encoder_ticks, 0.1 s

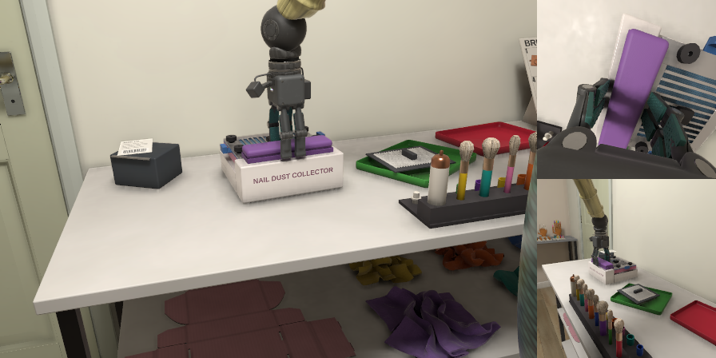R joints 143 -13 17 101 -1 -40 -54, 719 26 104, 1 0 -100, 97 -24 1, 64. Torso joints 529. Base. Camera -50 513 387, 81 -46 -37, -51 -86 -4
3673,1903,2240,3194,2035,1594,1431,64,529,0,0,2048

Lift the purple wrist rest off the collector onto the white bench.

3672,1903,2240,3194,2035,1594,1431,46,529,0,0,2048
